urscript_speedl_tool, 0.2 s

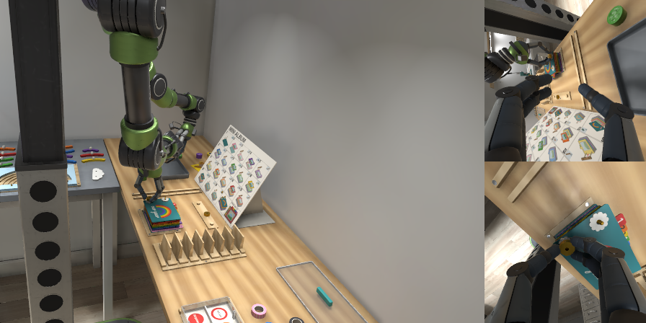R -258 759 1357, 1 100 -1, 99 -1 -17, 14, tips 0 -15 145, 12 16 146, -12 15 146. L -198 680 1654, -20 50 -84, 4 86 51, 40, tips 0 29 146, 12 -28 147, -12 -28 147. Base. Camera 1629, 5 39 92, 99 -12 0

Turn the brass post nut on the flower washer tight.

speedl(in_tool([0.000, 0.001, 0.003, 0.01, -0.01, 1.25]), a=5) # right
rq_move(255) # right
set_thumb([0.000, 0.000, 0.000]) # right
set_index([0.000, 0.000, 0.000]) # right
set_middle([0.000, 0.000, 0.000]) # right
speedl(in_tool([0.000, 0.000, 0.000, 0.00, 0.00, 0.00]), a=5) # left
rq_move(173) # left
set_thumb([0.000, 0.000, 0.000]) # left
set_index([0.000, 0.000, 0.000]) # left
set_middle([0.000, 0.000, 0.000]) # left
set_base([0.000, 0.000, 0.00])
